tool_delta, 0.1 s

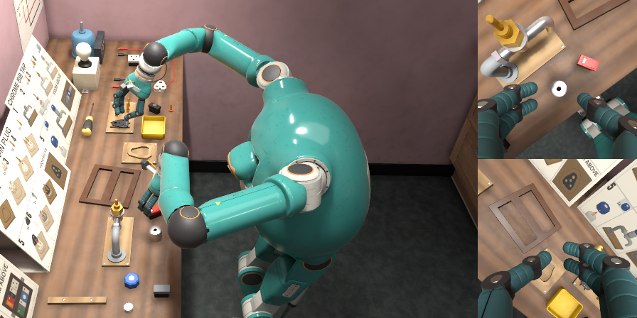R -268 1142 1488, -42 90 -8, -75 -30 59, 14, tips 0 -16 145, 12 15 147, -12 15 147. L -140 1236 1188, -25 96 13, 60 5 80, 48, tips 0 33 145, 12 -32 146, -12 -32 147. Base. Camera 1381, 6 66 75, 100 -8 0

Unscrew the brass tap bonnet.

R500500500500500500501t500500500i500501500m500501500 L517490477496492515501t500500500i500500500m500499500 B500500500
